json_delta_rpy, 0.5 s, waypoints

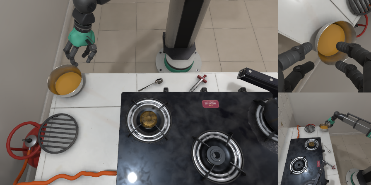R 604 -619 178, 28 -34 -90, 57 -70 44, 37, tips 18 -27 147, 18 26 146, -18 26 146, -18 -26 146. Camera 1014 -342 785, -39 -4 -92, -1 100 -4

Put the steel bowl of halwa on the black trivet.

{"arm": {"position": {"x": -6.2, "y": -49.4, "z": -0.3}, "rotation": {"roll": 0.1, "pitch": 0.1, "yaw": 0.0}, "thumb": {"thumb_x": 0.0, "thumb_y": 0.2, "thumb_z": 0.2}, "index": {"index_x": 0.0, "index_y": 0.1, "index_z": 0.1}, "middle": {"middle_x": 0.0, "middle_y": 0.1, "middle_z": 0.1}, "ring": {"ring_x": 0.0, "ring_y": -0.1, "ring_z": 0.1}}}
